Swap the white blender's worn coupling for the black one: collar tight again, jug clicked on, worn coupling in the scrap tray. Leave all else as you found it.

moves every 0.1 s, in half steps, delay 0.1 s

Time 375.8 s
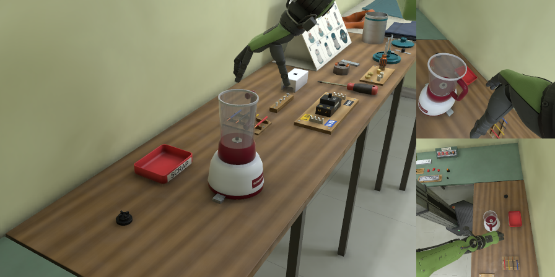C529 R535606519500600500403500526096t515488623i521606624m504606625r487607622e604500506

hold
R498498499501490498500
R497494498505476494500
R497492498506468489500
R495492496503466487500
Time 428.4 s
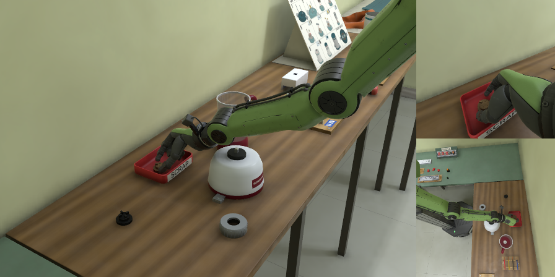C529 R473657507437577485477500597027t515518625i515576626m506543573r490540566e564586455

R504446495
R501444474501498498500
R496456448501492496500
R484482422502484494500
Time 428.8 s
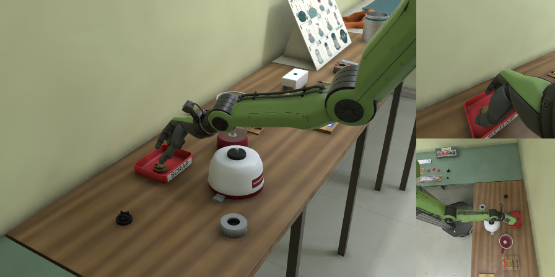C529 R474648506438577485477500597036t515512625i515582626m506543574r490540566e572589454

R476506406503478492500
R472518401503476492500
R471518400503476492500
R473518404503476492500
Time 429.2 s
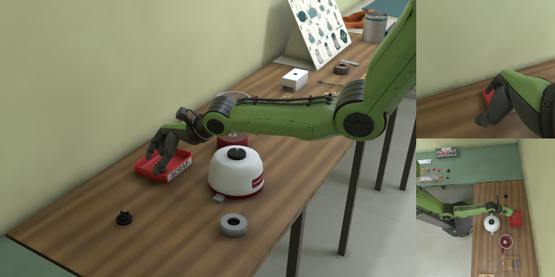C529 R470646486445581478463499593036t515512625i515582626m506543574r490540566e573593446

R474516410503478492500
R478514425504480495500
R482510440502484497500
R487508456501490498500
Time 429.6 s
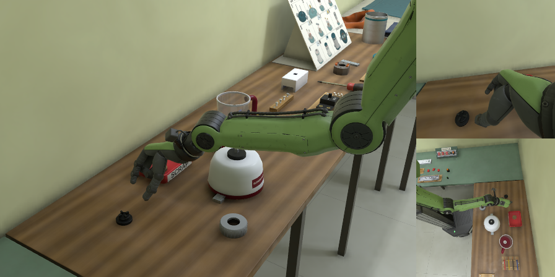C529 R465649469452584472449500586036t515512625i515582626m506543574r490540566e569594437

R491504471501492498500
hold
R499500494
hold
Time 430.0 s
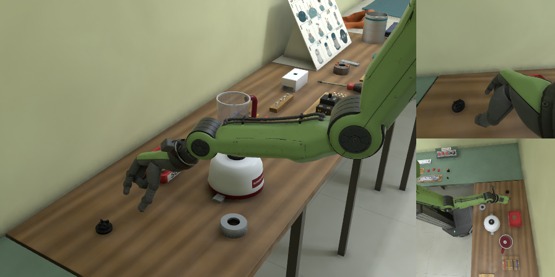C529 R463651461456585470443499582036t515512625i515582626m506543574r490540566e567594433

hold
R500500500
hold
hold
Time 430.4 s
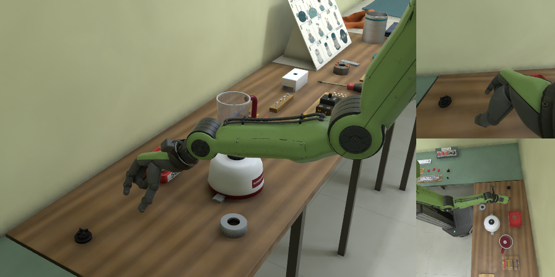C529 R463651461456585470443499582036t515512625i515582626m506543574r490540566e567594433

B500500505
B500500519
B500500534
R497500498 B500500539
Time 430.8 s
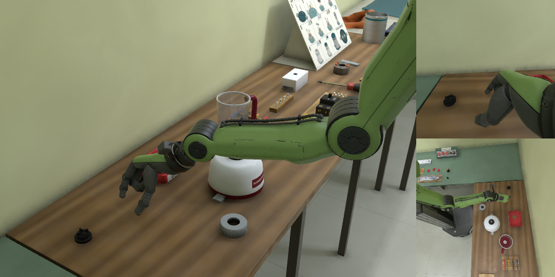C529 R460651456457585469440499580036t515512625i515582626m506543574r490540566e566594433

B500500528
R500500500
R504500504
hold
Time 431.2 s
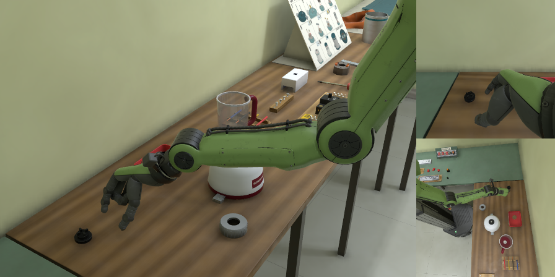C529 R455651446459585466435499576036t515512625i515582626m506543574r490540566e561594430

hold
hold
hold
R491502510497504503500
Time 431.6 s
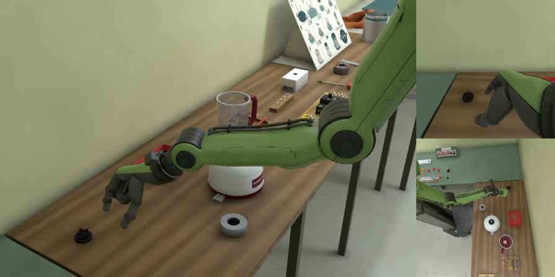C529 R455651447459585466435499576036t515512625i515582626m506543574r490540566e562594430

R481502521495510506500
R477502523493510507500
R481502518495508506500
R489500512
